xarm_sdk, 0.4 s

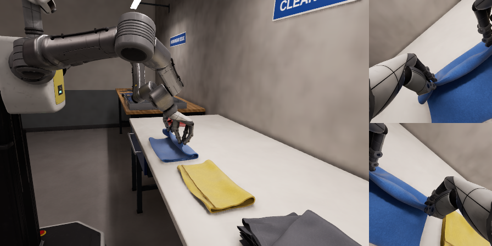R 632 -209 902, 0 0 -100, 100 0 0, 1, tips 17 39 134, 24 55 136, 8 57 136, -11 52 132. L 630 -21 902, 0 0 -100, -100 0 0, 0, tips 17 -40 135, 26 -55 136, 6 -55 136, -11 -51 132. Base. Camera 310 -1114 1227, 33 91 -24, 94 -33 3
right.set_servo_cartesian([631.8, -208.6, 901.9, 179.8, -0.2, 90.1])
right.set_gripper_position(6)
right.move_thumb(16.6, 39.0, 134.5)
right.move_index(23.7, 55.1, 136.0)
right.move_middle(8.1, 56.8, 136.4)
right.move_ring(-11.2, 51.7, 131.8)
left.set_servo_cartesian([630.1, -21.2, 902.4, -179.9, 0.2, -90.0])
left.set_gripper_position(0)
left.move_thumb(16.8, -40.1, 134.6)
left.move_index(26.1, -54.6, 135.9)
left.move_middle(5.9, -54.7, 135.7)
left.move_ring(-11.3, -51.5, 131.8)
base.move(0.0, 0.0, 0.0)

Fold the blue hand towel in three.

right.set_servo_cartesian([596.9, -208.7, 873.9, 180.0, -0.1, 90.1])
right.set_gripper_position(0)
right.move_thumb(20.6, 70.9, 120.4)
right.move_index(20.5, 35.3, 127.0)
right.move_middle(6.0, 44.6, 130.1)
right.move_ring(-11.2, 51.5, 131.7)
left.set_servo_cartesian([596.6, -20.5, 873.8, -180.0, 0.3, -90.0])
left.move_thumb(20.8, -71.1, 120.6)
left.move_index(20.1, -36.0, 127.2)
left.move_middle(5.5, -44.7, 130.3)
left.move_ring(-11.3, -51.9, 131.8)
base.move(-0.2, 0.0, 0.0)
